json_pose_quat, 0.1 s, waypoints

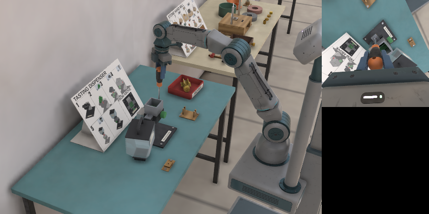R 624 45 1074, 3 5 -100, -87 49 0, 32. Base. Camera -285 1510 2092, 43 -70 -57, -85 -53 0
{"arm": {"position": [0.624, 0.045, 1.074], "rotation": [0.024, -0.506, 0.862, 0.012], "gripper": 0.032}, "base": [0.000, 0.000, 0.000]}

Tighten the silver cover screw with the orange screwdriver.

{"arm": {"position": [0.624, 0.048, 1.071], "rotation": [0.023, -0.153, 0.988, 0.010], "gripper": 0.023}}
